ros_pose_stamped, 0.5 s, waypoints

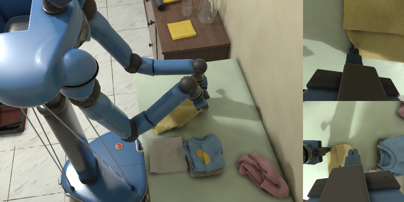R 550 -94 976, 41 13 -90, 10 -99 -10, 2. L 560 90 813, 0 0 -100, -100 8 0, 2. Base. Camera 258 -890 2172, 4 58 -81, 99 -13 -5
right_pose: {position: {x: 0.5499, y: -0.0936, z: 0.9758}, orientation: {x: -0.975, y: -0.038, z: -0.211, w: 0.057}}
right_gripper: {position: 0.0017}
left_pose: {position: {x: 0.5603, y: 0.0896, z: 0.8133}, orientation: {x: -0.677, y: 0.736, z: 0.001, w: 0.000}}
left_gripper: {position: 0.0020}
base: {forward: 0.0000, left: 0.0000, turn_left: 0.000}

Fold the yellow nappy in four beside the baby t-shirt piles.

right_pose: {position: {x: 0.5521, y: -0.0903, z: 0.9830}, orientation: {x: -0.973, y: -0.027, z: -0.222, w: 0.059}}
right_gripper: {position: 0.0000}
left_pose: {position: {x: 0.5605, y: 0.1056, z: 0.8553}, orientation: {x: -0.680, y: 0.732, z: -0.033, w: 0.038}}
left_gripper: {position: 0.0000}
base: {forward: 0.0002, left: 0.0002, turn_left: 0.000}
